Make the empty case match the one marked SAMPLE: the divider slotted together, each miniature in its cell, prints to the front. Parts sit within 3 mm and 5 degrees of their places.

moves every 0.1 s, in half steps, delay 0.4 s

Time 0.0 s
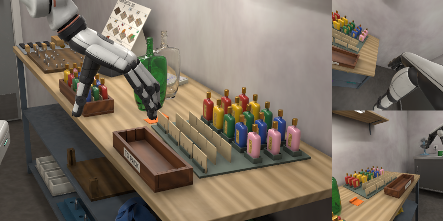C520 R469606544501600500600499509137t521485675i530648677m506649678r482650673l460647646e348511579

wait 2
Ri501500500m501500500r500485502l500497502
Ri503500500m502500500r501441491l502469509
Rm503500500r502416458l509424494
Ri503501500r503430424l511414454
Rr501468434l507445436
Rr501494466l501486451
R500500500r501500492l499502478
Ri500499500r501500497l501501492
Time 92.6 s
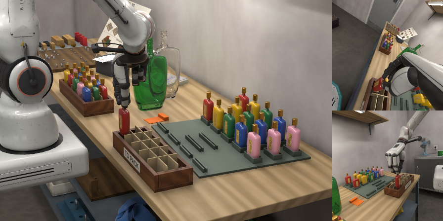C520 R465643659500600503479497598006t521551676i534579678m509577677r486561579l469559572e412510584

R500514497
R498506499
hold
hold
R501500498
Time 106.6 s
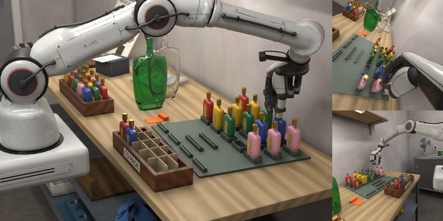C520 R581644646500600500489500599025t521544676i534590678m509590678r486557594l470555585e490563595

hold
hold
R496498499
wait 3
R498514499t500502500i500498500m500498500
R498530499t500504500i500496500m500496500
R498538499i500496500
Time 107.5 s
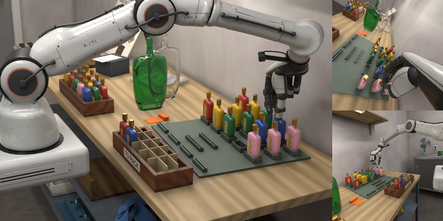C520 R581644646500600500489500599025t521544676i534590678m509590678r486557594l470555585e489562595

R497530500t500504500i500496500m500496500
R496518499t500504500i500496500m500496500
R498508499i500496500m500496500
Rt500504500i500495500m500496500
Rt500504500i500495500m500496500
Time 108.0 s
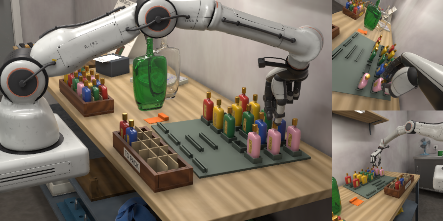C520 R581650646500600500489500599019t522547676i534586678m509586678r486557594l470555585e490564596

Rt500499500i500495500m500499500
Ri500495500m500501500
Rt500503499i499499499m500499499
Rt500509498i499499499m500497499r500500498l500500498
Rt500507499r500500496l501500496
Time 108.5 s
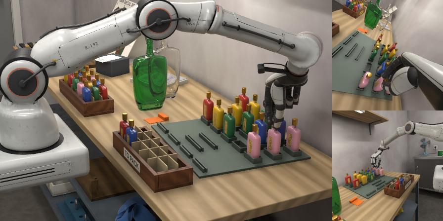C520 R581653646500600500489500599009t522551677i534580678m509582678r486557594l470555585e491565596

Rt500506499i499497499m500496499r500500496
Rt500506498i499496498m500495498r500500496l501501496
Rt500507498r500500496l501501496
Rt500508498i499496499r500501496
Rr500501496l500501497
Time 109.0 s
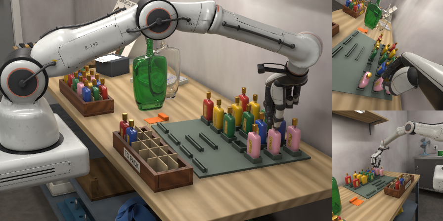C520 R581653646500600500489500599007t522552676i534578678m509582678r486557593l470555584e491565596

Rr500501496l500501497
R497494500
R497476500r499501496l500501497
R496454502
R485424506
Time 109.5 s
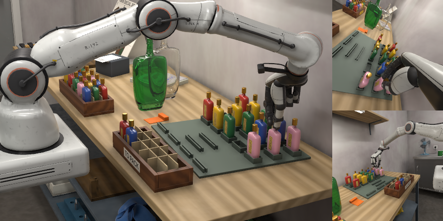C520 R581653646500600500489500599006t522552677i533578678m509581678r486558585l470557577e491565596

R469408514500498500500t500509497m499494498r500502499l500501499
R446410522t501510496r500502499
R423428525502498501500t501511496i499496498m499494497r500502499
R401448520m500494497
R392464510502496501500
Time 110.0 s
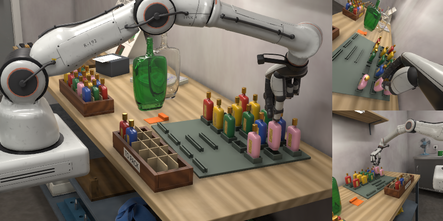C520 R580644646500600500489500599006t522552677i533577678m509581678r486558581l469558573e488560596

R387480499t500510497r499501499
R385490493500496503500
R384498484500496503500
R386502478
R387506474502496504500
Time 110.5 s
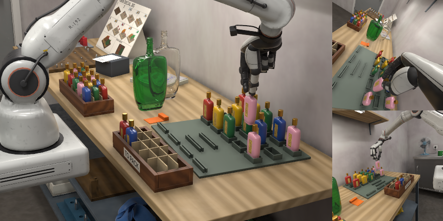C520 R559627651502600501487499599005t522553676i533578677m509581678r486560580l469559572e470536596

R389508473502496504500
R390510469500496503500
R390512466500496503500
R389512463
R391514462500498503500
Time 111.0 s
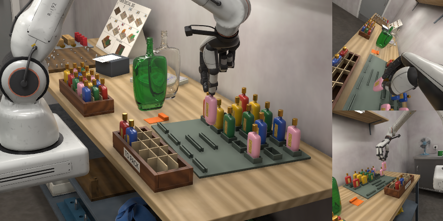C520 R528627647502600503485498599005t522553676i533577677m509581678r485561579l469559572e447519591

R391514462500496503500
R398516465
R417514470
R437512477
R461508485
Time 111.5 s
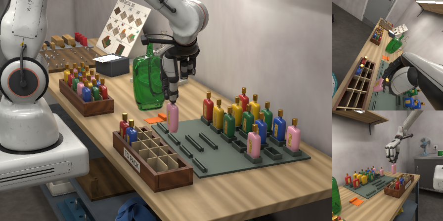C520 R499630638502600504483496598005t522553676i533577677m509581678r485561579l469559572e424511585

R480506493
R495502496500498503500
hold
hold
hold
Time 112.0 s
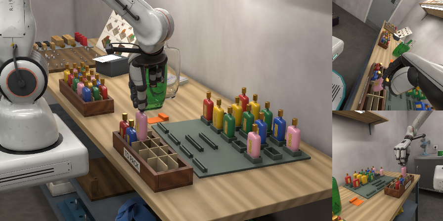C520 R479634631502600504481496598005t522553676i533577677m509581678r485561579l469559572e408510582

hold
hold
hold
R501500498
hold
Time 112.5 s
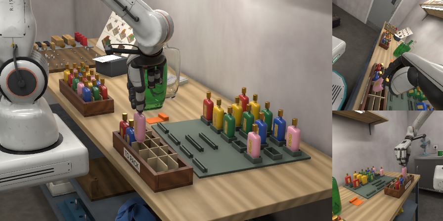C520 R478634631501600504481496598005t522553676i533577677m509581678r485561579l469559572e408510582

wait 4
Rt499510497i500497499m500493496
hold
hold
R498510499498498499500
R496524499498496499500
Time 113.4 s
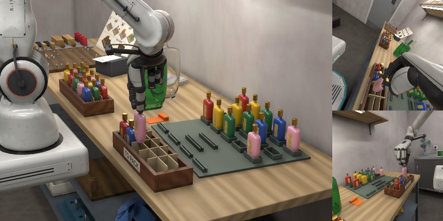C520 R479635631501600504481496598005t522553676i533577677m509581678r485561579l469559572e409510582

R496536499498496499500
R498542499
R498544499
R500544497
R500540497
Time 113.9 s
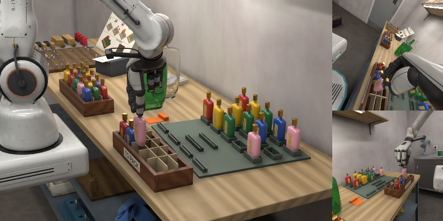C520 R478638631501600503479497598005t521553676i534577677m509581677r485561579l469559572e411510582

R498532499
R498522499
R500514500
R500506500
hold
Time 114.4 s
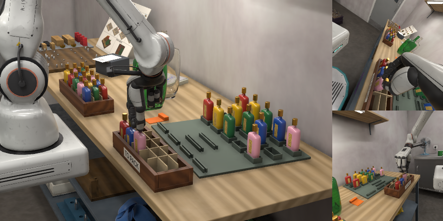C520 R478649630501600503478497598005t521553676i534577677m509581677r485561579l469559572e421511584

hold
R498504499t500505499i500499500m500496499
R498506499t500501500i500500501m500499500
R498508499t500499500i500501500m500501500
Rt500498500i500502500m500502500
Rt500498500i500503500m500503500
R500496497t500498500i500503500m500503500
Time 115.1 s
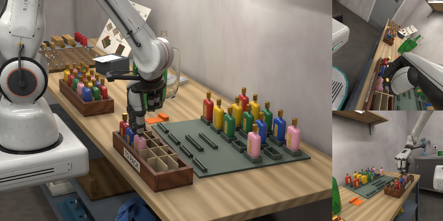C520 R478653631502600503478497598005t521553676i534577677m509581677r485561579l469559572e424511585

R500476497t500493500i500509500m500508500r500498505l501498503
R505458504t500494500m500506500l501496505
R530460530i500507500m500503500r501496506l501497508
R556472558499502502500r500499507l501499504
R573486576499504502500l501500503
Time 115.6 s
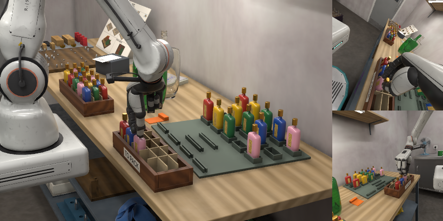C520 R478653630502600503478497598012t521550676i534580678m509584677r485561579l469559572e425511585

R576496578500504500500r500500506l501500502
R579500581500504500500r500500503l500500502
R581502582501506498500r500500503l500500503
R579500581501506498500r500500502
R581498579501506498500l501500502
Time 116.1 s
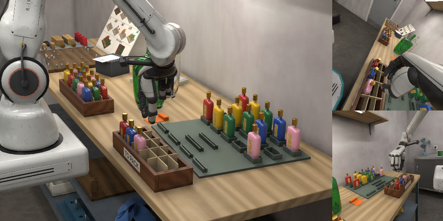C520 R488645641501600502480498598024t521544676i534589678m509589677r486557589l470556580e427512587

R581498579502506497500
R578496579502506497500l501500501
R579494581
R579494578502504497500
R579492578502506497500
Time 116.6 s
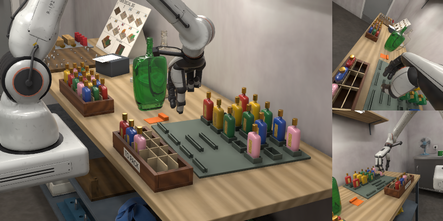C520 R510645663499600500484500599025t521544676i534589678m509589677r486557594l469555584e446519598

R577492577
R564496564502504497500
R551500549
R529500527
R514500511
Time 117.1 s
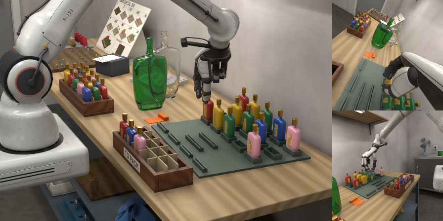C520 R529644683499600499487501599025t521544676i534589678m509589677r486557594l470555584e461532610

R505500504
hold
hold
R500498497
hold
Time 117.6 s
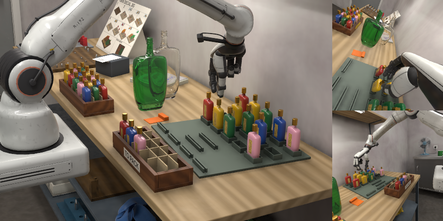C520 R542644697499600499490501599025t521544676i534589678m509589677r486557594l470555584e469542616

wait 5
R497496498
hold
hold
hold
R498516499t500505500i500496500m500496500
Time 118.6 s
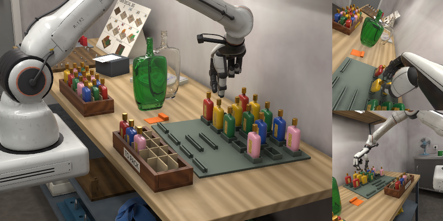C520 R543644697500600500490500599025t521544676i534589678m509589677r486557594l470555584e469542616

R497532498
R497538498i500496500m500496500
R500528497t500504500i500496500m500496500
R500518497t500504500i500496500m500496500
R500508497t500504500i500496500m500496500
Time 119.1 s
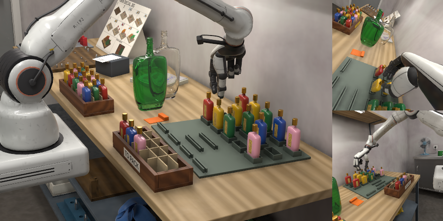C520 R542645697500600500490500599023t521544676i534589678m509588677r486557594l470555584e469542616

R498502499500500500500t500504500i499496500m500496500
Rt500499500i500496500m500501500
Ri500495500
Rt500504499i500500499m500499500
Rt501510497i499499499m499496499r500500497l500501497
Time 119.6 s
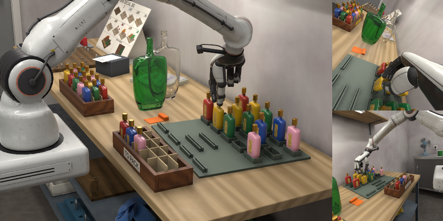C520 R542652697500600500490500599009t521551677i534581678m509582678r486557594l470555584e470544617

Rt501509498i499500499r500500496l501500496
R500496497t501508497i499498499m500496498r500500496l501501496
R498478496t501507498i499497499r500500496l501501496
R493458490m500495498r500500496
R475450461t500508498i499496499r500501496l500501497
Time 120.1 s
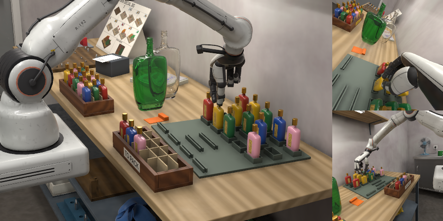C520 R542653697500600500490500599008t521552677i534580678m509582678r486557593l470556584e470544617

R456458426502498501500r500501496l500501497
R448468407502496501500t500510497m500495498r500501496l500501497
R444476402i499495498m500494498r500501496l500501497
R442480401499498502500r499501496l500501497
R440482401500496503500r499501497
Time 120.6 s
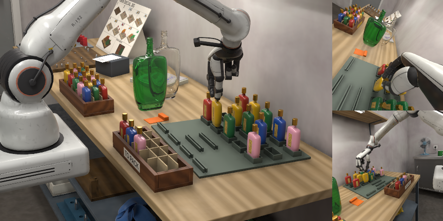C520 R539645692501600500490500599006t522553676i533580678m509581678r486557586l470557577e467539614

R440484401i499496499r499502498
R441486402499496502500
R440484401499496502500
R437484404499496504500
R434484405499496504500
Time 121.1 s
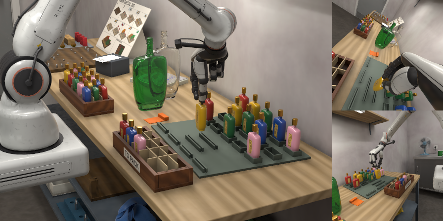C520 R525640668502600502487498599006t522553676i533579677m509581678r486559581l469559573e453523600

R433484406498494503500
R429484408
R427488411498496503500
R425490420
R430494434498498503500
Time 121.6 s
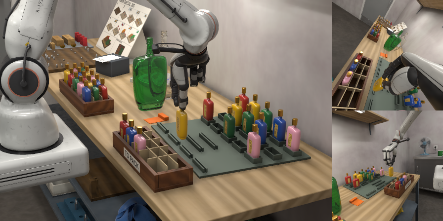C520 R509636642502600504484496599006t522553676i533580678m509581678r485560580l469559573e436514588

R445500453
R463504472
R481504485
R492502494
Rt499509498m499494497r500501499
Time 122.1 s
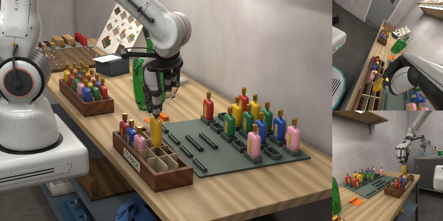C520 R489634619503600505482496598006t522553676i533580678m509581678r485560580l469559573e417510582

R500500500500498503500
hold
hold
hold
hold
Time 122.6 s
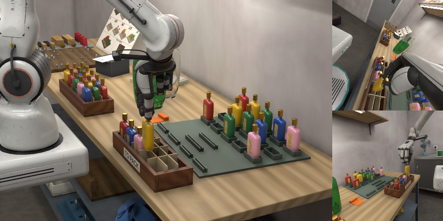C520 R485635616501600504481496598006t522553676i533579678m509581678r486560580l469559573e413510582

hold
hold
R500500500
hold
hold
R500498500
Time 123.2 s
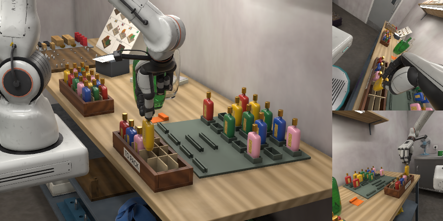C520 R485635616501600504481496598006t521553677i533579678m508581678r486561580l469559573e414510582

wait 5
R498510499494494501500
R498522499489486502500
R500532500t498509497m500494497
R500540500
R498544499
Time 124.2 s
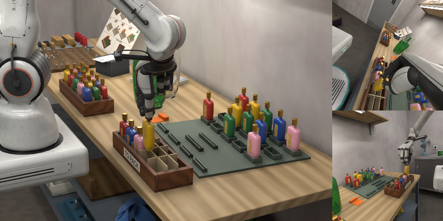C520 R485635617501600504481496598006t521553677i533579678m508581678r486561580l469559573e414510582

R497544498
R500540497
R498532499
R498522499
R498514499
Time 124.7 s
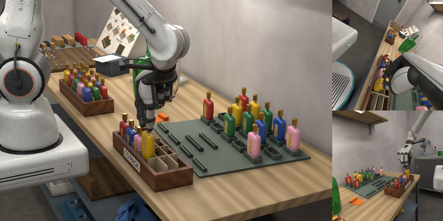C520 R485644616499600499475501597006t520553677i533579678m509581678r486561580l469559572e423511583

R498506499
hold
hold
R500496500
R500490500t500510497
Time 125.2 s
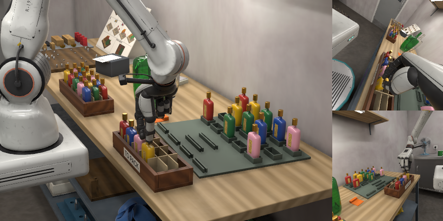C520 R485652616499600499475501597006t520553677i533579678m509581677r486561580l469559572e429512583

R500490500500506500500
R499496502499514502500
R499502502
R498504499
R498506499
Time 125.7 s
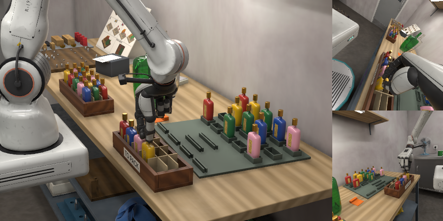C520 R485652616500600499475501597006t520553677i533579678m509581678r486561580l469559572e428512583

R500506500
hold
hold
hold
R498504499t500505499i500499500m500497499
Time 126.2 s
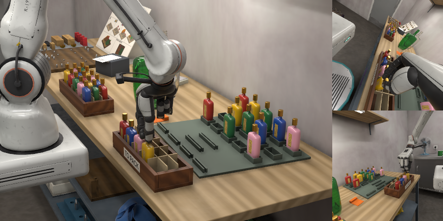C520 R485652616499600499481501598006t520553677i533579678m509581678r486561580l469559572e428512583

R498506499t500499500i500499500m500499500
R498508499i500501500m500501500
Rt500499500i500502500m500502500
Rt500499500i500503500m500503500
R500496500t500498500i500503500m500504500
R500478500t501491499i500509500m500508500r500500504l500499502
R506460505498502499500t501493499m500506500r500498505l501497508
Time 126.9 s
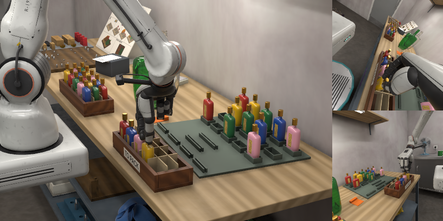C520 R485653616499600499481501598008t520551677i533579678m509581678r486561580l469559572e428512583

R533458525498504499500t501495500r500497510l500499506
R564470549500508500500l500499503
R584486561502510501500r500500505l500500502
R590496566503512500500r500500503l501500502
R592498568501516498500r500500503l501500502
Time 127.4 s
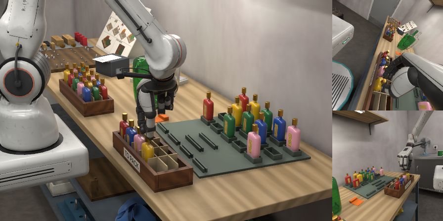C520 R486649617500600498481502598023t521544676i533588678m509589677r486560583l469557575e425511583

R590500566501518498500l501500502
R590500566502518497500r500499502l500500502
R590500566504518495500l500500502
R589498568504518495500r500500501l500499502
R589498568504518495500
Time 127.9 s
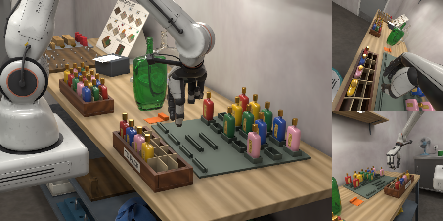C520 R509645635498600498493502600026t521543677i533590678m509590678r486558592l469557581e438515587

R592498568502520494500l501499501
R590496566502520494500
R589496565504520495500
R590496566504518495500
R590496566501518496500
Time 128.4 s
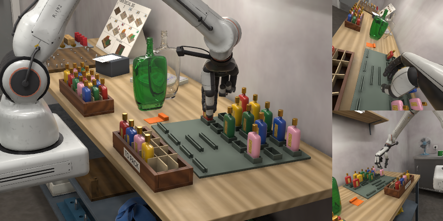C520 R531645652498600498508502600026t521543677i533590678m509590678r486557594l469556584e453523595

R589494568501518496500
R587494567504516495500
R589496565504514495500
R582498560502512494500
R571500552502508494500
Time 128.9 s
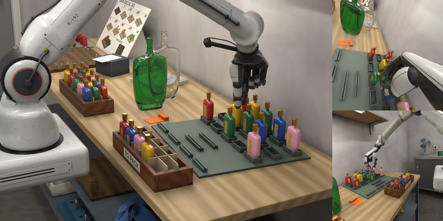C520 R558644672498600498527502596026t521543677i533590678m509590678r486557594l470555584e467535604

R551502536504506495500
R531504521
R514502508
hold
R501498498
